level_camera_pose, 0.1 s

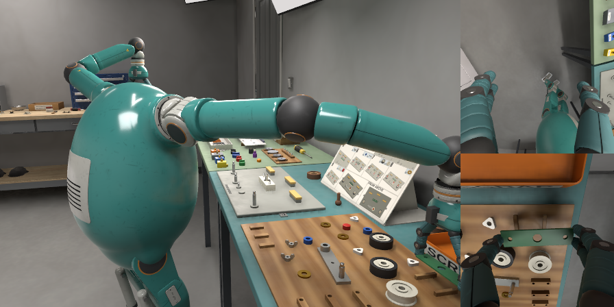R 425 411 665, 1 100 0, 22 0 -98, 110, tips 0 -64 147, 12 64 148, -12 64 148. L -423 142 1691, -2 100 1, 98 2 -17, 126, tips 0 75 145, 12 -74 147, -12 -74 147. Base. Camera 469, -1 24 97, 100 2 0
R606603416501600500522500402110t500500500i500500500m500500500 L394535673498600501598502483126t500500500i500500500m500500500 B500500500

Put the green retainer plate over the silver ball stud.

R606593416501600500522500402096t500520502i500485502m500485502 L394536673
